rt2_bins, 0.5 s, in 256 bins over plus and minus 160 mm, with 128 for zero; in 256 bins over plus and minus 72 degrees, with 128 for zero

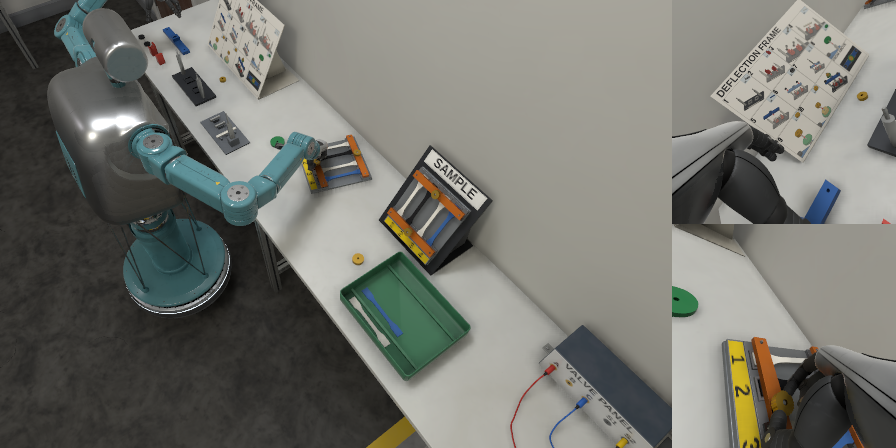R 548 -372 30, -1 0 -100, 92 38 -1, 10, tips 17 29 106, 18 64 108, 7 44 65. L 428 503 172, 0 0 -100, -94 33 0, 96, tips 15 12 123, 21 -106 124, 4 -106 125. Base. Camera -34 -1287 1281, 32 45 -83, 81 -59 0

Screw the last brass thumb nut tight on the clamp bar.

0 127 128 128 128 128 37 255 128 127 129 128 128 129 128 129 127 128 128 128 128 128 128 0 128 128 128 128 128 128 128 128 128 128 128 128
